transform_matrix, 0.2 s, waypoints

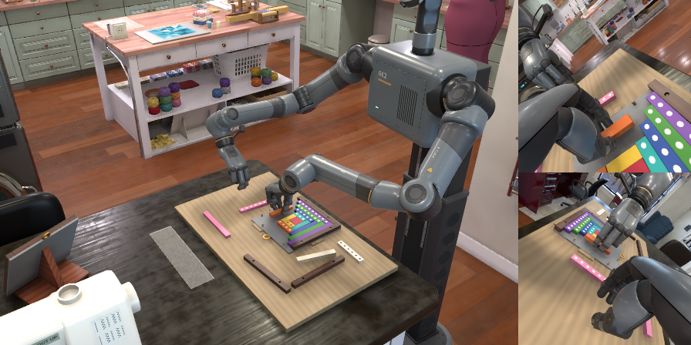R 521 -299 74, 0 3 -100, -1 100 3, 23, tips 16 27 124, 25 67 124, 6 67 124, -13 40 67. L 458 -122 51, 0 -4 -100, -9 100 -4, 13, tips 17 -32 123, 25 -61 125, 6 -61 124, -13 -42 57. Base. Camera 1130 1016 997, -40 -76 -52, -88 48 -2
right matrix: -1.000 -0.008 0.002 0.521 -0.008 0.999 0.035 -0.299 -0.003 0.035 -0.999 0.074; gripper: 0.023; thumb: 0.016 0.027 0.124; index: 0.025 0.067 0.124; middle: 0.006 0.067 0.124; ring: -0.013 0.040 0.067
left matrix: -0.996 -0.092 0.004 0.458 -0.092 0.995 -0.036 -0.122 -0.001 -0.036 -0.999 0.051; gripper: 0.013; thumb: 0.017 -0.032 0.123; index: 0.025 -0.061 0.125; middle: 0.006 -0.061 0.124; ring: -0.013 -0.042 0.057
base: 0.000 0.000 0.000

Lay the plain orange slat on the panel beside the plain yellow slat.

right matrix: -1.000 0.000 -0.001 0.521 0.000 1.000 0.032 -0.298 0.001 0.032 -1.000 0.075
left matrix: -0.996 -0.089 0.007 0.459 -0.089 0.995 -0.036 -0.123 -0.004 -0.037 -0.999 0.041; gripper: 0.017; thumb: 0.017 -0.029 0.124; index: 0.025 -0.063 0.125; middle: 0.006 -0.064 0.125; ring: -0.013 -0.041 0.057
